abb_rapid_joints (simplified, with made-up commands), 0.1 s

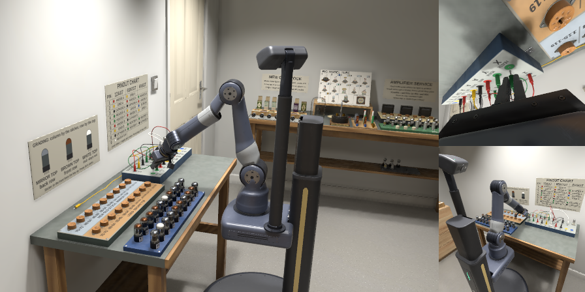R joints -2 22 106 -58 25 81, 548 -62 86, 59 -34 -73, 50 86 1, 10. Torso joints 378. Base. Camera -168 1675 767, 21 -93 -29, -97 -23 3
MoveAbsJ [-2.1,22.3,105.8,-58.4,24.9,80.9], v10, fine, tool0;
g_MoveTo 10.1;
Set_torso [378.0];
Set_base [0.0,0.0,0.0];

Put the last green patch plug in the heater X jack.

MoveAbsJ [-1.9,23.1,105.9,-60.1,24.4,82.6], v80, fine, tool0;
g_MoveTo 0.3;
